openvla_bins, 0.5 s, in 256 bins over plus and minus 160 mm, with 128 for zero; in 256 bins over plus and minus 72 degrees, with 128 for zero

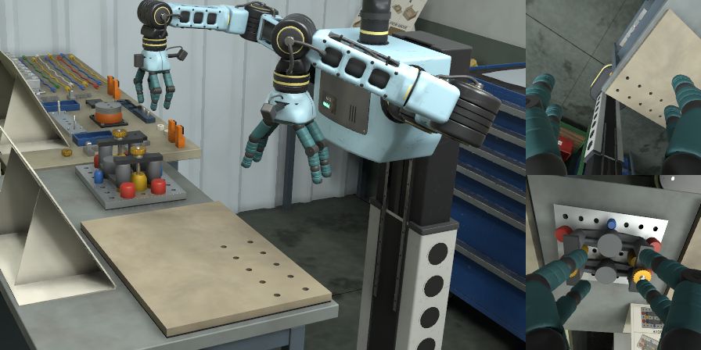R -276 -188 2215, -5 94 34, 57 31 -76, 50, tips 19 -33 131, 19 33 131, -19 33 131, -19 -33 131. L 39 -17 1486, -5 94 35, -88 -20 42, 112, tips 19 66 131, 19 -66 131, -19 -66 131, -19 66 131. Base. Camera 831, 5 -94 -35

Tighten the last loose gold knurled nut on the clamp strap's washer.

130 123 133 128 126 128 115 128 128 128 128 128 128 128 128 128 128 128 128 128 128 128 128 128 128 255 128 128 128 128 128 128 128 128 128 128 128 128 128 128 128
